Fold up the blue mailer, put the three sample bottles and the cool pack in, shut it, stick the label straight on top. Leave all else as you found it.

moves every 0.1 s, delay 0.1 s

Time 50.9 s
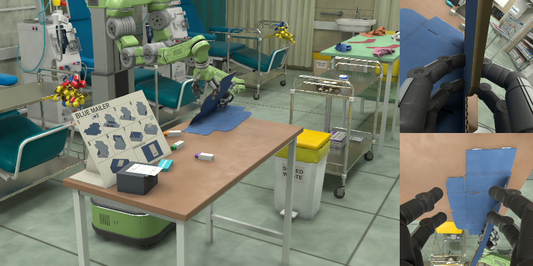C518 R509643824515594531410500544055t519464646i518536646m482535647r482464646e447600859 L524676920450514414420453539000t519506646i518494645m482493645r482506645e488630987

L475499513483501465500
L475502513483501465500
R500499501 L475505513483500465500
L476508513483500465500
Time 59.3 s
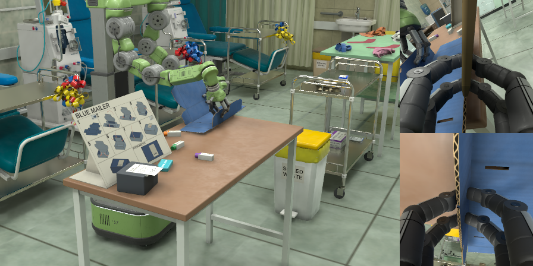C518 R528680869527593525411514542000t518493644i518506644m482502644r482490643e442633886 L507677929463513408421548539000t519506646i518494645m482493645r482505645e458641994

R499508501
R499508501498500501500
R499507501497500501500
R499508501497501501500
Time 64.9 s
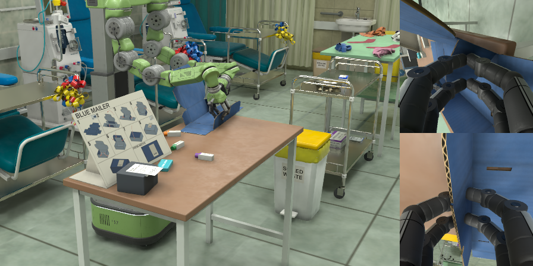C518 R529683868526594522410515542000t519493644i518506644m482503643r482489643e443634887 L518678926455555430530583546000t519505647i518493646m482495647r482507647e472636989

L478508483t500496498
L482509490i500504498m500506497r500494497
L500502502t500497498
L522492514m500505497
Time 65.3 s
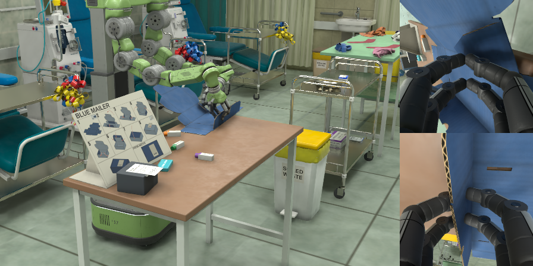C518 R529683868526594522410515542000t519493644i518506644m482503643r482489643e443634887 L510681919455555429529583547000t518504647i518492647m482495647r482507647e466639988

L531489526500499500500
L529493534500498500500
L534490528502495500500
L543483515503492499500r500495498
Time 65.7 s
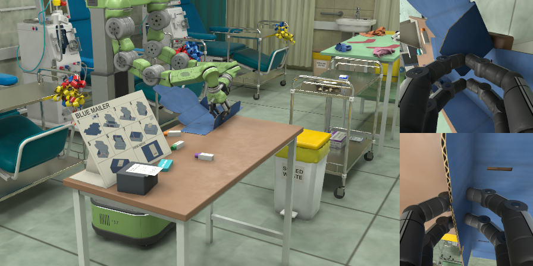C518 R529683868526594522410515542000t519493644i518506644m482503643r482489643e443634887 L523677931457555428528584547000t518505646i518492646m482494646r482507647e473636989

L549480502503490498500m500505498
L550482493501490499500t500497499
L550487486501489500500
L550491482500488499500i500504499
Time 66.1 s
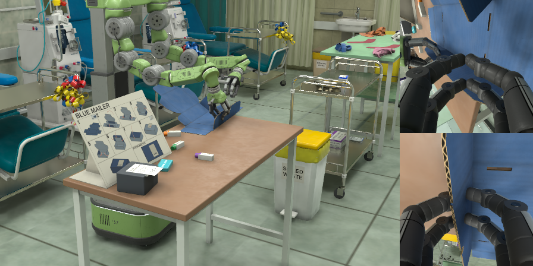C518 R529683868526594522410515542000t519493644i518506644m482503643r482489643e443634887 L544669931468557424522582552000t518505646i518492646m482494646r482507647e486631989

L549495478500488499500m500504498
L547501476500489499500t500498498i500503498r500496497
L535519479501492499500
L518538486
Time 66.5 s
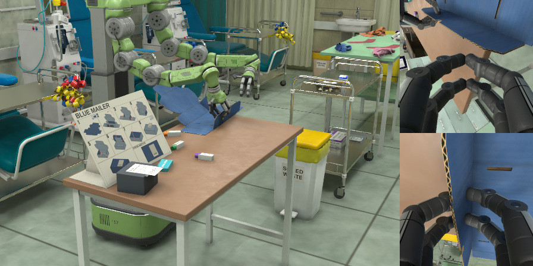C518 R529683868526594522410515542000t519493644i518506644m482503643r482489643e443634887 L564669922479557420514582555000t518505646i518492646m482494646r482507646e500625985

L495538498500502499500r500496498
L477524508500507499500
L466512508500509499500
L462504500500511500500
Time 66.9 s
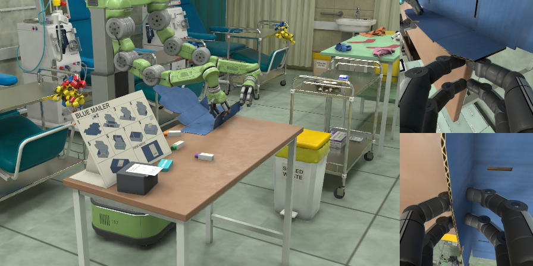C518 R529683868526594522410515542000t519493644i518506644m482503643r482489643e443634887 L561681922475557422517582555000t518505646i518492646m482495646r482507646e503627984

L459502492501510500500i500504499
L460501486501506500500
L464500480500503501500
L469499475m500503498
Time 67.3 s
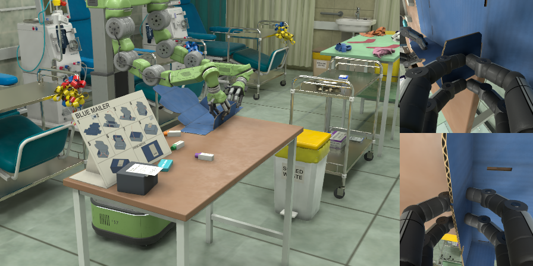C518 R529683868526594522410515542000t519493644i518506644m482503643r482489643e443634887 L544682919468558425523581553000t518505646i518492646m482495646r482507646e492633984

L480499473r500495498
L493499473
L500500483
L502501497
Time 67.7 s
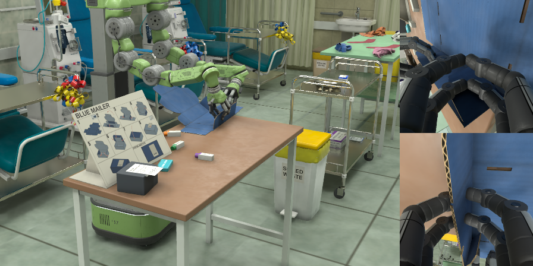C518 R529683868526594522410515542000t519493644i518506644m482503643r482489643e443634887 L537681908466558425523582553000t518505646i518492646m482495645r482508646e486635981

L507501517
L514501535
L510496544501494512500i500503499
L499491545504488527500
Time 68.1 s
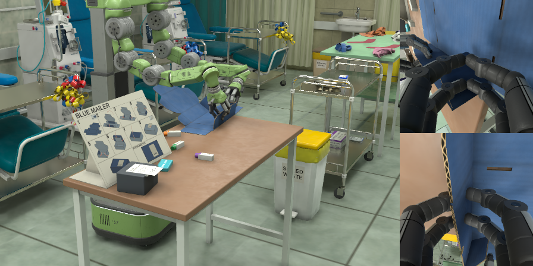C518 R529683868526594522410515542000t519493644i518506644m482503643r482489643e443634887 L541681918466557425521582553000t518505646i518492646m482494645r482508646e488634983

L491492542506483536500
L489496537507481539500
L489501533507481541500e500494516
L490503530508481540500e498501515
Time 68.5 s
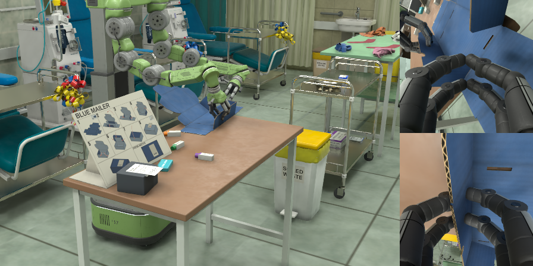C518 R529683868526594522410515542000t519493644i518506644m482503643r482489643e443634887 L537678935460544420465574558000t518505646i518492646m482494645r482508646e489630991

L490505528508480540500e493506515
L489506527508480540500e490508514
L489507526508480540500e487509513
L489507524508481539500
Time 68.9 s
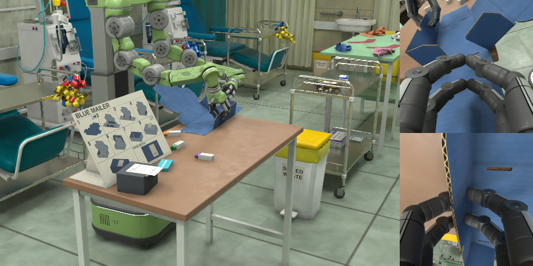C518 R529683868526594522410515542000t519493644i518506644m482503643r482489643e443633887 L533680947463531412417531546000t518505646i518492646m482494645r482508646e486632997

L493505516506487527500
R497513501 L497502506503495511500
hold
hold
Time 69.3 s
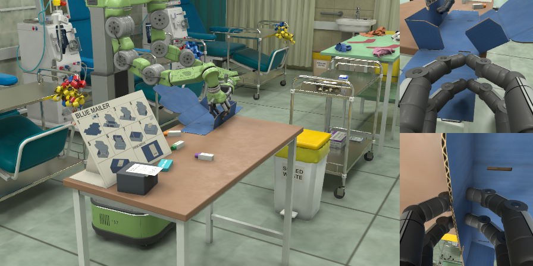C518 R529683868526594522410515542000t519493644i518506644m482503643r482489643e443633887 L531681953468526409406500533000t518505646i518492646m482494645r482508646e482632999

L500501499500500500500
hold
Lt500500501i500501500m500500501r500499499
Lt500520506i500480505m500479506r500519505
Lt500555505i500444504m500445506r500557504
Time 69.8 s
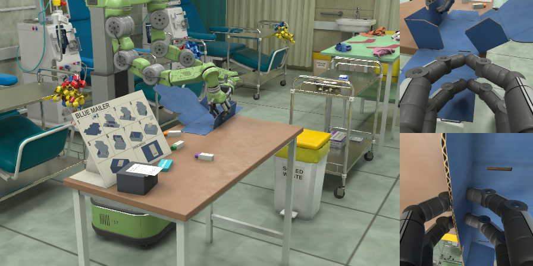C518 R529683868526594522410515542000t519493644i518506644m482503643r482489643e443633887 L531682953468526409406500533000t518505646i518492646m482494645r482508646e482633999

Lt500580490i500417489m500416490r500576495
Lt500573479i500423478m500428484r500571484
Lt500545477m500454480r500549477
Lt500521485i500478485m500479486
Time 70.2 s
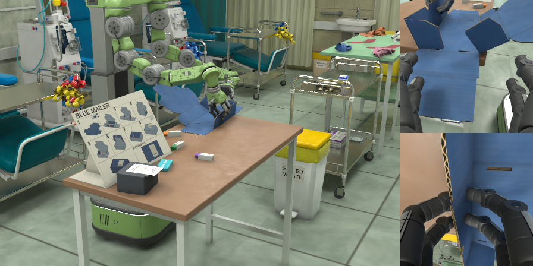C518 R529683868526594522410515542000t519493644i518506644m482503643r482489643e443633887 L531682953468526409406500533126t519580643i518419644m482421645r482576646e482633999

Lt500508493m500489491r500512490
hold
Lt500503497m500494494
Lt500500499m500496496
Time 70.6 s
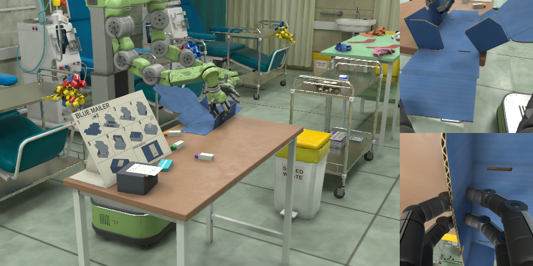C518 R529683868526594522410515542000t519493644i518506644m482503643r482489643e443633887 L531682953468526409406500533126t519601628i518397629m482400631r482599632e482633999

L497502493499500495500i500501500
L488506476495499482500m500496496
L480508462493499474500e455525486
L478508456493499476500i500499499
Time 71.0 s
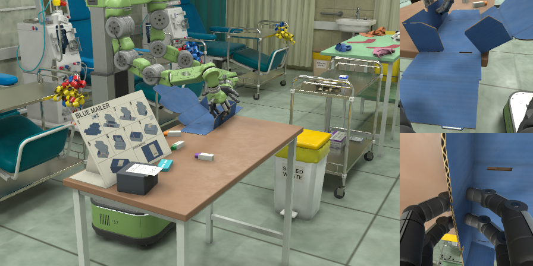C518 R529683868526594522410515542000t519493644i518506644m482503643r482489643e443633887 L529683948472527408406512532126t519601627i518398630m482399631r482600632e477635999

L481506454495499483500m500496496
L484503453497499491500
L492500459500499501500
L507495473502499512500
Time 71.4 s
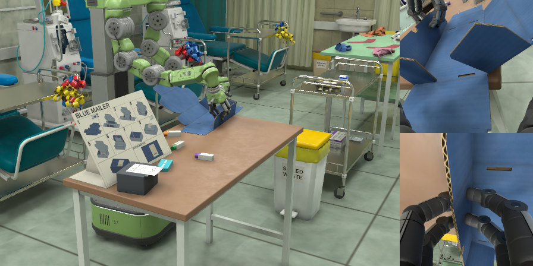C518 R529683868526594522410515542000t519493644i518506644m482503643r482489643e443634887 L521685929479526406412538530126t519601627i518397628m482398630r482600632e462643994

L520493485504498520500
L526494490506498525500
L523499490507501524500
L514505488505509514500
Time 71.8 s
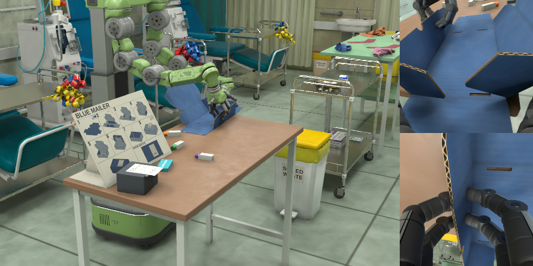C518 R529683868526594522410515542000t519493644i518506644m482503643r482489643e443634887 L526683921475526407405513529126t519601627i518397628m482398630r482600632e472640991

L506507488502513504500
hold
L500501498
R496512501
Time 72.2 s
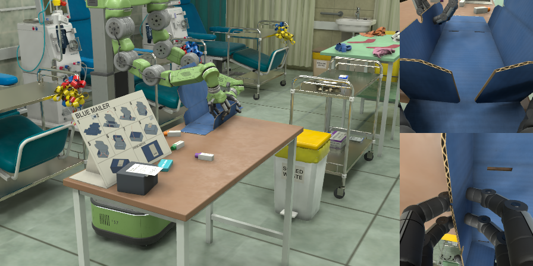C518 R529683868526594522410515542000t519493644i518506644m482503643r482489643e443634887 L530685917460525412409500541126t519601627i518397628m482398629r482600632e487636986

hold
hold
hold
R497512501 L501501498t499500500
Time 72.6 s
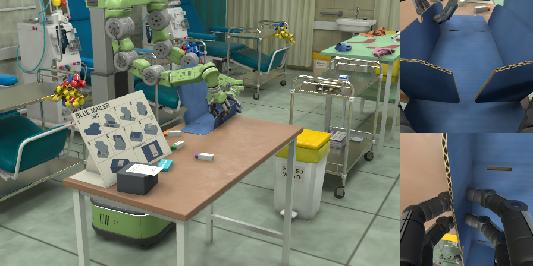C518 R529683868526594522410515542000t519493644i518506644m482503643r482489643e443634887 L530685917460526412409500541126t519601627i518397628m482398629r482600632e487636986

hold
L501500499500501500500
L500501499
hold
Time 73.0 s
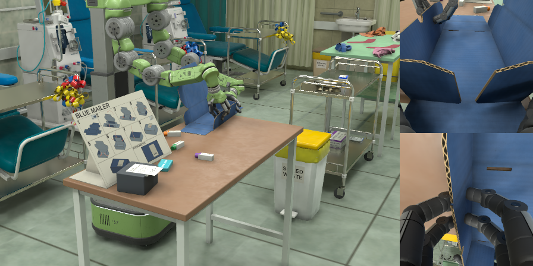C518 R529683868526594522410515542000t519493644i518506644m482503643r482489643e443634887 L530685917459526412409500542126t518601627i518397628m482398629r482600632e488635986

Li500502501m500502500r500501498
Li500506504m500506503r500497501
hold
Li500506503
Li500505502
